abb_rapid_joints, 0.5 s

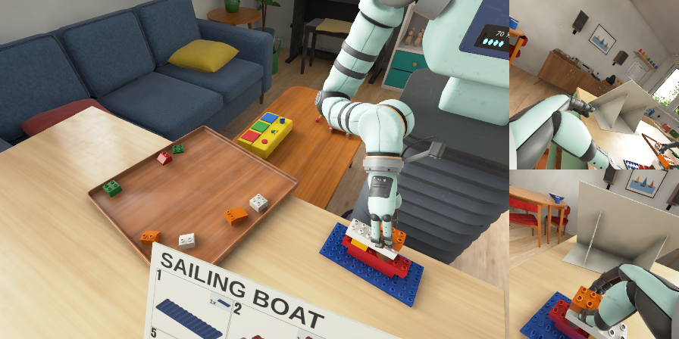R joints 6 17 -27 126 35 -89 75, 386 -73 110, 3 44 -90, 100 -6 0, 26, tips 11 21 104, 17 58 105, 3 59 105. L joints 2 80 -45 107 24 39 96, 362 279 152, 10 -98 -16, -99 -11 5, 81, tips 13 10 103, 18 -89 104, 3 -89 105. Torso joints 287. Base. Camera 754 -138 549, -61 -38 -70, -53 85 0
T_ROB_R: MoveAbsJ [5.6,16.6,-26.9,126.4,35.3,-88.6,75.0], vmax, fine, tool0;
T_ROB_R: g_MoveTo 25.6;
T_ROB_R: Set_thumb [11.3,20.6,104.1];
T_ROB_R: Set_index [16.8,58.4,105.3];
T_ROB_R: Set_middle [3.3,59.2,105.3];
T_ROB_L: MoveAbsJ [2.1,79.6,-44.8,106.6,24.1,39.2,96.4], vmax, fine, tool0;
T_ROB_L: g_MoveTo 80.6;
T_ROB_L: Set_thumb [12.7,10.3,103.3];
T_ROB_L: Set_index [17.8,-89.0,104.3];
T_ROB_L: Set_middle [3.4,-89.5,105.3];
Set_torso [286.7];
Set_base [0.0,0.0,0.0];

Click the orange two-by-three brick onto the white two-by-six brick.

T_ROB_R: MoveAbsJ [4.7,15.6,-27.7,126.0,32.5,-88.2,76.1], vmax, fine, tool0;
T_ROB_R: g_MoveTo 10.7;
T_ROB_R: Set_thumb [15.3,48.6,94.1];
T_ROB_R: Set_index [16.7,39.2,99.2];
T_ROB_R: Set_middle [3.7,48.8,101.9];
Set_base [0.0,-0.1,0.0];
